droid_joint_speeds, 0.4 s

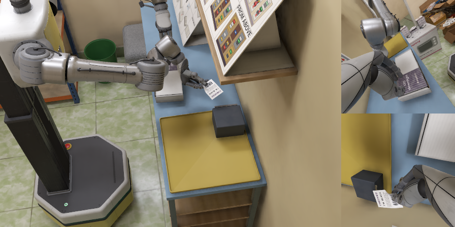R joints 77 22 -101 90 43 -91 -50, 699 -87 925, 81 -57 -16, -17 4 -98, 0, tips 18 45 134, 25 56 136, 7 57 135, -11 51 132. L joints 42 63 -47 113 99 -57 -40, 560 209 945, 1 -9 -100, -8 99 -9, 23, tips 15 -31 134, 25 -70 136, 6 -70 135, -11 -71 131. Torso joints 787. Base. Camera 455 -1254 2170, 5 64 -77, 99 -15 -6

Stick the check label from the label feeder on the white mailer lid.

[0.08, 0.30, -0.14, 0.88, -0.22, 0.26, -0.35, 1.00, -0.002, 0.000, -0.001, 0.000, -0.002, -0.001, 0.000, 0.000, 0.000, 0.000, 0.000, 0.000, 0.00, 0.00, 0.00, 0.00, 0.00, 0.00, 0.00, 0.78, 0.000, 0.000, 0.000, 0.000, 0.000, 0.000, 0.000, 0.000, 0.000, 0.000, 0.000, 0.000, 0.000, 0.000, 0.000, 0.000]
